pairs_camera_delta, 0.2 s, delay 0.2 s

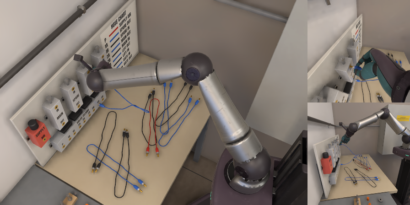R -247 -119 1295, -51 21 84, 54 -68 50, 2, tips 16 34 124, 16 59 125, 7 45 64, -10 43 57, -22 41 52. Base. Camera 1280, 0 -59 -80

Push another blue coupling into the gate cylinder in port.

position x=-3 y=-1 z=+0 rotation rx=+0.0 ry=+1.4 rz=+1.7 grip=-2 thumb thumb_x=+1 thumb_y=+12 thumb_z=-4 index index_x=+2 index_y=-12 index_z=-4 middle middle_x=+0 middle_y=+0 middle_z=-2 ring ring_x=+0 ring_y=+0 ring_z=+0 little little_x=+0 little_y=+0 little_z=+0 | base forward=+0 left=+0 turn_left=+0.0
